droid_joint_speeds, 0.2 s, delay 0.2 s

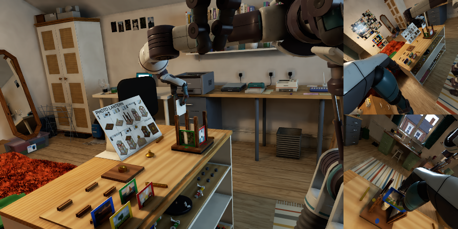R joints 96 1 103 74 -126 -101 124, 493 -638 261, -9 3 -100, -94 32 10, 0, tips 21 48 153, 33 66 154, 9 65 154. L joints 90 127 -56 135 132 -72 -32, 247 454 572, 0 1 -100, -71 70 0, 119, tips 22 14 152, 30 -130 154, 6 -130 154. Torso joints 558. Base. Camera 294 758 568, 17 -95 -25, -98 -16 -8

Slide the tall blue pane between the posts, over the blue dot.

[-0.13, 0.06, 0.17, -0.13, 0.09, 0.14, 0.15, 1.00, 0.000, 0.000, 0.000, 0.000, 0.000, 0.000, 0.000, 0.000, 0.000, 0.01, 0.01, 0.00, 0.00, 0.01, 0.00, -0.01, 0.00, 0.000, 0.000, 0.000, 0.000, 0.000, 0.000, 0.000, 0.000, 0.000, -0.001, 0.000, 0.000, 0.00]
